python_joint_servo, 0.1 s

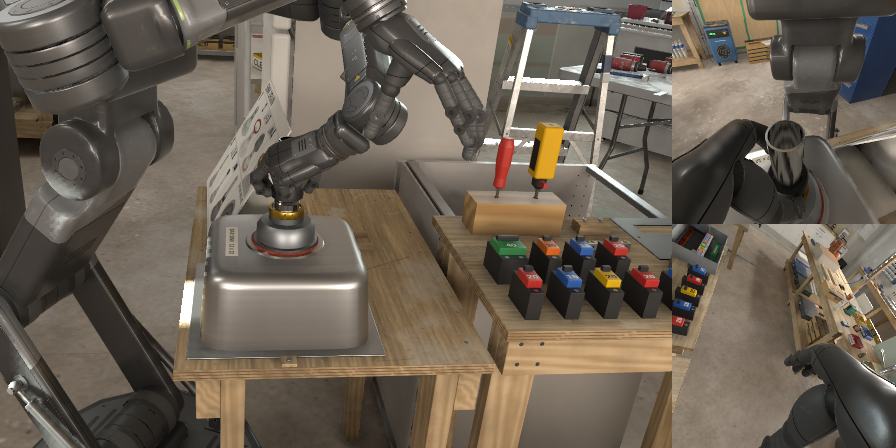R joints 84 48 -66 97 -119 84 -135, 554 -242 403, 0 0 -100, 100 0 0, 96, tips 15 -12 123, 21 106 124, 4 106 125, -13 107 122, -28 104 102. L joints 88 -7 -114 62 -41 96 99, 317 -33 225, -24 48 -84, 89 45 1, 51, tips 15 -13 124, 24 -78 126, 7 -79 125, -10 -43 56, -22 -41 51. Torso joints 373. Base. Camera 675 -995 623, -25 88 -41, 95 30 7
right.servo_j([1.464, 0.830, -1.147, 1.698, -2.072, 1.472, -2.357])
right.gripper.move(0.096)
right.move_thumb(0.015, -0.012, 0.123)
right.move_index(0.021, 0.106, 0.124)
right.move_middle(0.004, 0.106, 0.125)
right.move_ring(-0.013, 0.107, 0.122)
right.move_little(-0.028, 0.104, 0.102)
left.servo_j([1.533, -0.120, -1.991, 1.078, -0.721, 1.671, 1.734])
left.gripper.move(0.051)
left.move_thumb(0.015, -0.013, 0.124)
left.move_index(0.024, -0.078, 0.126)
left.move_middle(0.007, -0.079, 0.125)
left.move_ring(-0.010, -0.043, 0.056)
left.move_little(-0.022, -0.041, 0.051)
torso.move(0.373)
base.move(0.000, 0.000, 0.000)

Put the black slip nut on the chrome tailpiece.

right.servo_j([1.464, 0.831, -1.147, 1.699, -2.072, 1.472, -2.357])
left.servo_j([1.543, 0.075, -1.968, 1.241, -0.641, 1.399, 2.007])
left.gripper.move(0.058)
left.move_thumb(0.015, -0.009, 0.124)
left.move_index(0.024, -0.084, 0.126)
left.move_middle(0.007, -0.084, 0.125)
left.move_ring(-0.010, -0.042, 0.058)
left.move_little(-0.022, -0.040, 0.052)
